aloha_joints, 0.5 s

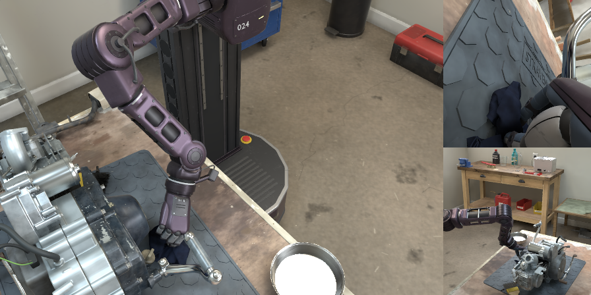R joints -59 115 8 110 -151 58 -80, 388 -473 26, -20 -37 -91, 87 -50 1, 0, tips 12 37 103, 14 49 105, 6 38 53, -9 36 47, -18 35 43. Torso joints 572. Camera 843 -685 851, -53 42 -74, 63 77 -1
[-1.030, 2.007, 0.136, 1.928, -2.638, 1.021, -1.394, 0.00, 0.012, 0.037, 0.103, 0.014, 0.049, 0.105, 0.006, 0.038, 0.053, -0.009, 0.036, 0.047, -0.018, 0.035, 0.043, 0.572]

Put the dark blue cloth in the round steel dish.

[-0.515, 2.020, -0.118, 2.124, -2.437, 1.110, -1.587, 0.00, 0.012, 0.038, 0.103, 0.013, 0.047, 0.105, 0.006, 0.037, 0.056, -0.009, 0.035, 0.049, -0.018, 0.034, 0.045, 0.572]
